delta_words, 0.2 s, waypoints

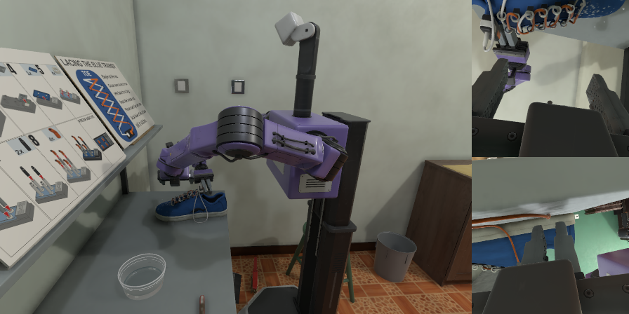R -122 538 1092, 32 46 -83, 93 0 36, 14. L -215 391 885, -11 64 76, -99 0 -14, 94. Base. Camera 567, 1 31 95, 100 -2 0

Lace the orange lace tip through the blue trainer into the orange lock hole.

R right 1 down 10 near 5 tipaway 0 L right 0 B500500500
